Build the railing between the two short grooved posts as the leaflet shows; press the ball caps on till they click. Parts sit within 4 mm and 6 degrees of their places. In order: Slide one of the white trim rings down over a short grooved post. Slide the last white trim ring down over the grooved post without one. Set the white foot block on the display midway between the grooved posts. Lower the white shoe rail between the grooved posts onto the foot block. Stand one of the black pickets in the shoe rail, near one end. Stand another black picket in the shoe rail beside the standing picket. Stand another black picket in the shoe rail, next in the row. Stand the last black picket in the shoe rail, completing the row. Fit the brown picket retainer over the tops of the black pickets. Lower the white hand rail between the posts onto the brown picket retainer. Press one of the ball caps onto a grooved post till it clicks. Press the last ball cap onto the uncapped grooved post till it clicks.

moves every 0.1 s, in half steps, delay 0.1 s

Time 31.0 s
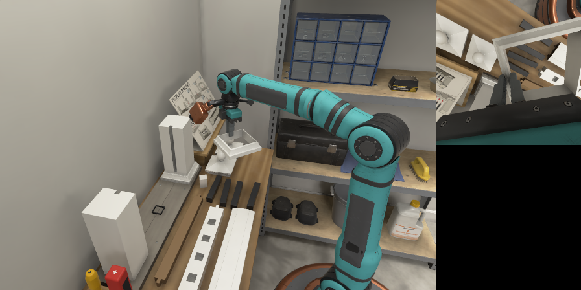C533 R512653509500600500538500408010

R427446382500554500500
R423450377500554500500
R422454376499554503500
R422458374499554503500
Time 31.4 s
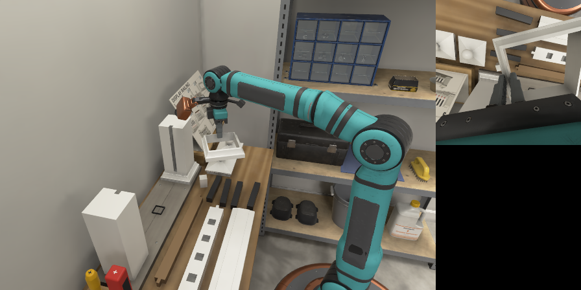C533 R501645492501600501510501401010

R422462374499554503500
R422464376498554501500
R424468379498554501500
R425472383498554501500
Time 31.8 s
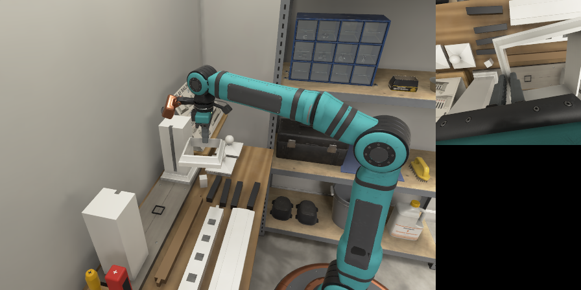C533 R488639473500600500482500402010

R431472387500554500500
R434474390500554500500
R437476396500554500500
R438478400498554501500
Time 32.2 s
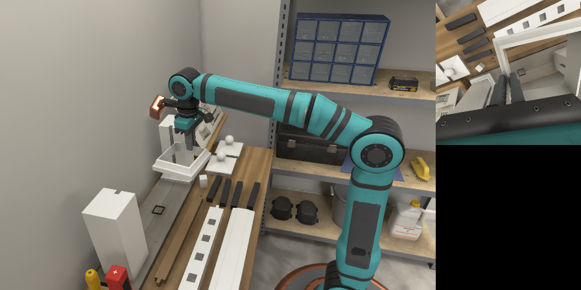C533 R477636456500600501455501411010

R441480403498554501500
R445482406498554501500
R446484409498554501500
R447486413498554501500
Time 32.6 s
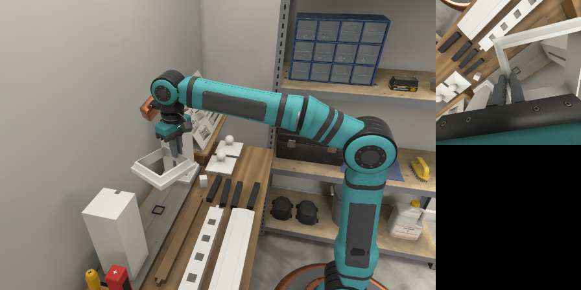C533 R468633441501600500431501427010

R451490416500554500500
R454490419500554500500
R457492422500554500500
R457494427498554501500
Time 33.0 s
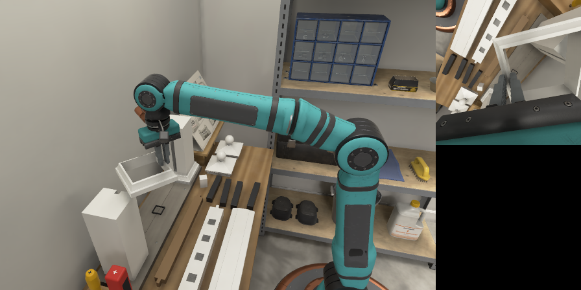C533 R460632429501600500413501450010

R460494430498554501500
R461496431498554501500
R462498433500554500500
R462498433500554500500
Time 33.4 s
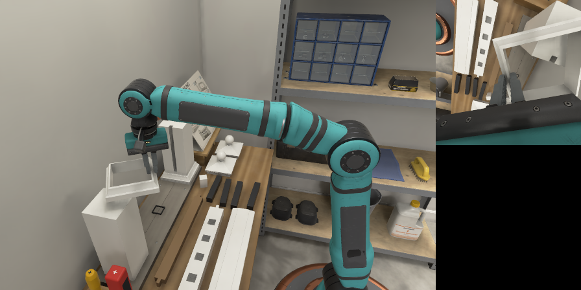C533 R453631418501600500403501477010

R462498435500554500500
R462498435500554500500
R464498434498554501500
R464498434498554501500
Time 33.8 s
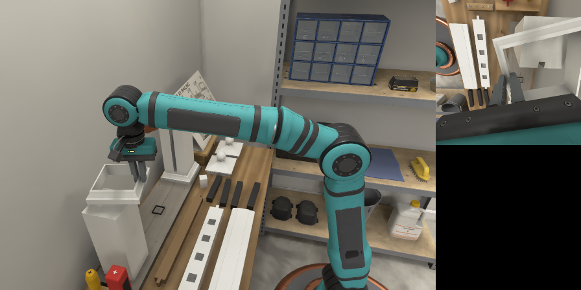C533 R447632408501600500400501505010

R465506436498550501500
R467520442500548500500
R475532452500538500500
R484544470
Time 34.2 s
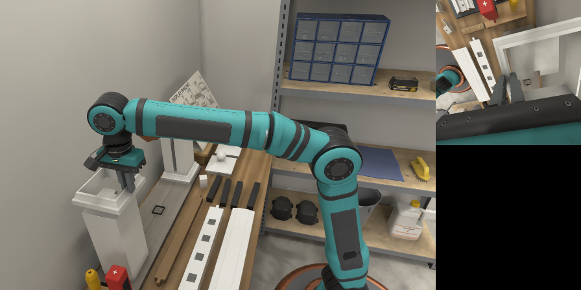C533 R441633399501600499405501532010

R494540485
hold
R504510499
hold
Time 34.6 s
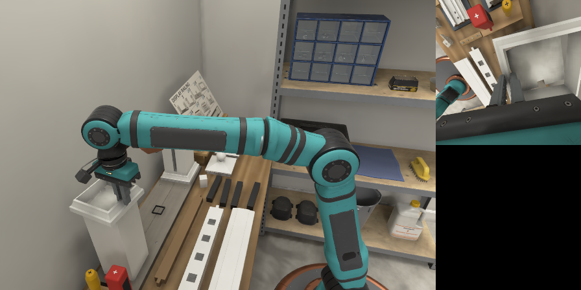C533 R440639396501600499408501539010

hold
R502498499500500500540
R502498499500500500540
R502496499500500500540
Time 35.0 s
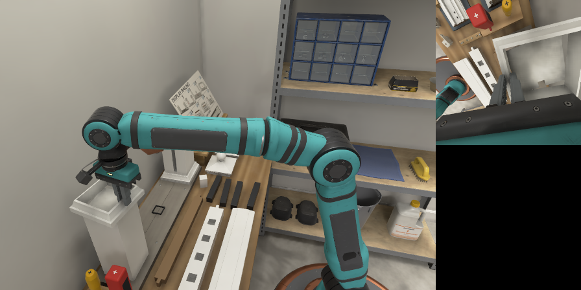C533 R440639396501600499408501539026

R503488501500500500521
R502460506496504501500
R501434513492508501500
R496430527484518504500
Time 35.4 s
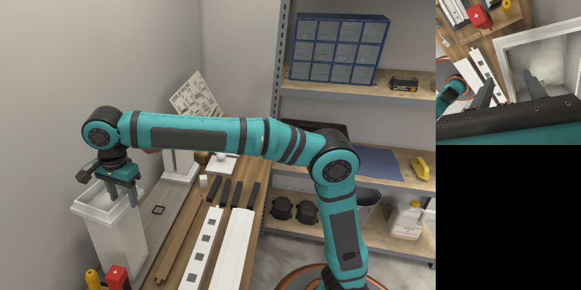C533 R440637397501600499408501540058

R491442544476528505500
R487460556470536505500
R488472563465538505500
R487480561465538503500
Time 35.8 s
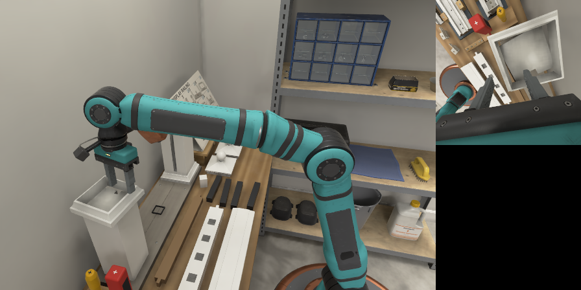C533 R438629403497599487415505552058

R490488557463538504500
R492496552463538499500
R497500548463538497500
R501506542462538495500
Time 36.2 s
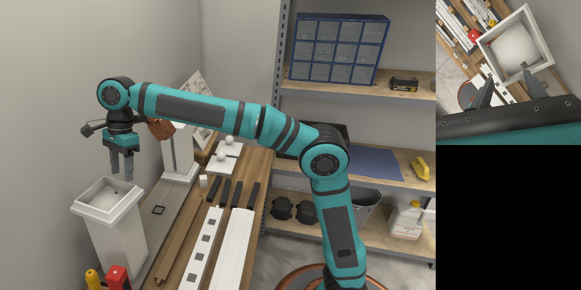C533 R436627412492595469426515566058

R504510539461536493500
R507512534460536492500
R508516531460534490500
R508518527459534488500
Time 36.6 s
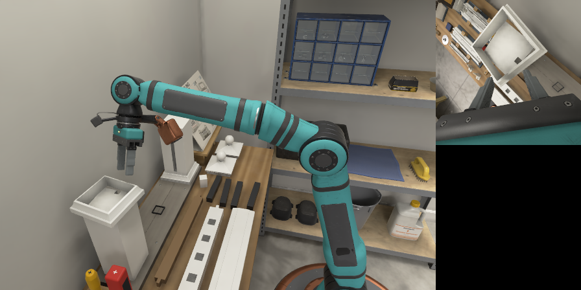C533 R436629418488587452441532574058

R509518522459532488500
R507516519461532487500
R506516515460532485500
R505514513460530485500
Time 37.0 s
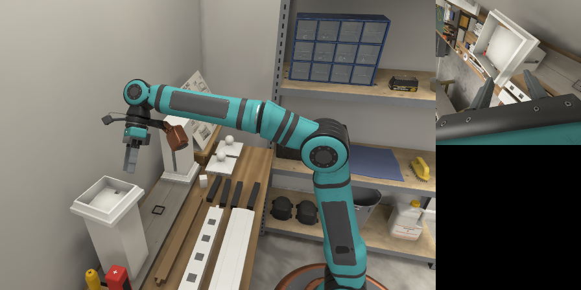C533 R437632421483576437457552574058

R504514509458530484500
R501512508458528484500
R500512506458528484500
R498510505458526484500
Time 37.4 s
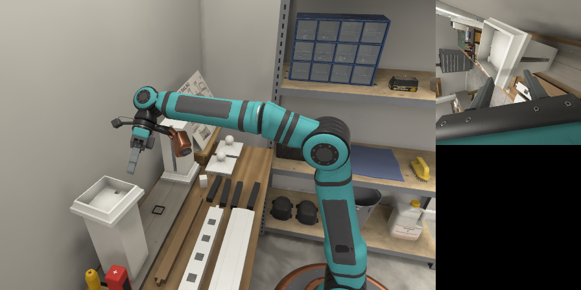C533 R437635423478563425473570566058

R497508503457526482500
R496506500455526483500
R495508498454524481500
R494506496454524481500
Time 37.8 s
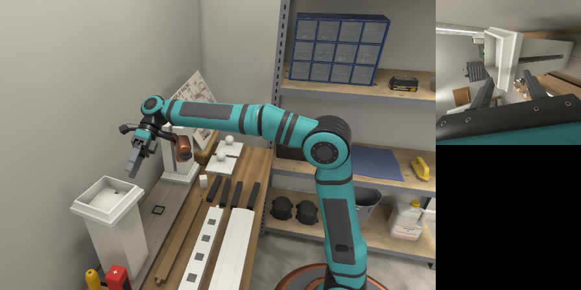C533 R436637423472547416489585551058

R493508492456522480500
R489510483458518480500
R487512473461516483500
R483512461472512487500
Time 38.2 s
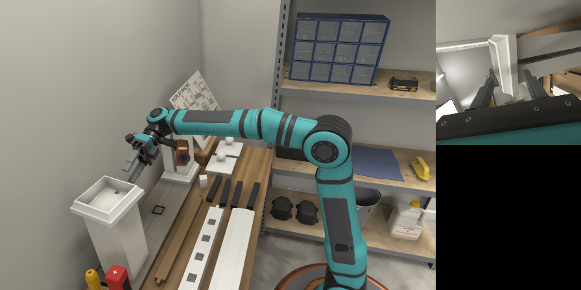C533 R434638422466530411503595530058

R480512454483510494500
R486506463
hold
R499500492500502500500
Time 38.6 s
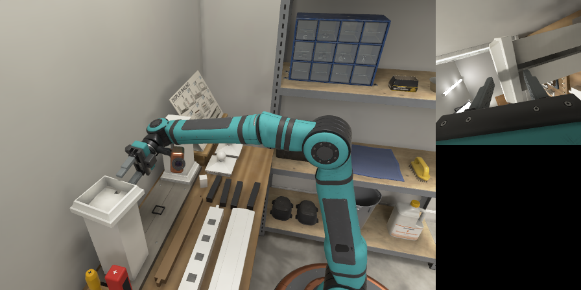C533 R431641416463522410509598520058

hold
hold
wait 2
R504496499
hold
